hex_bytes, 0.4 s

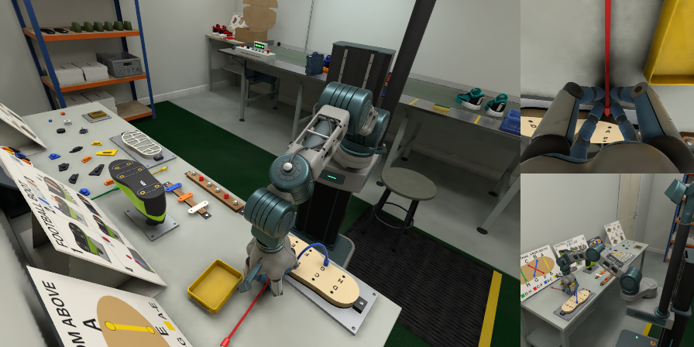R 71 586 412, 12 97 19, -23 -16 96, 22, tips 0 -21 158, 21 0 158, 0 21 158, -20 0 158. Base. Camera 609, 4 57 82, 100 -7 0

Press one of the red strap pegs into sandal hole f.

7FE7FB7FD800800800E568008447FF7BF80080080080080080C800801800800800
